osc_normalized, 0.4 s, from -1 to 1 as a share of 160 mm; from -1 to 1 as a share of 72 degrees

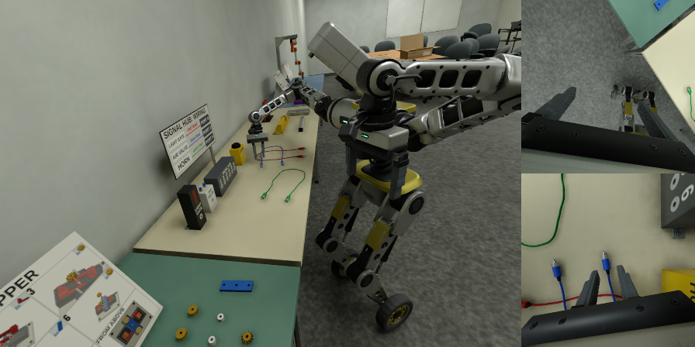R 322 -458 56, 15 31 -94, 90 -44 0, 32. L 374 369 306, 0 0 -100, 0 -100 0, 110. Base. Camera 737 717 599, -29 -84 -46, -91 39 -14

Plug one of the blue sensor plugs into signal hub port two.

[-0.001, 0.069, -0.186, -0.003, -0.005, 0.000, 0.42, 0.000, 0.000, 0.000, 0.000, 0.000, 0.000, -1.00, 0.000, 0.000, 0.000]
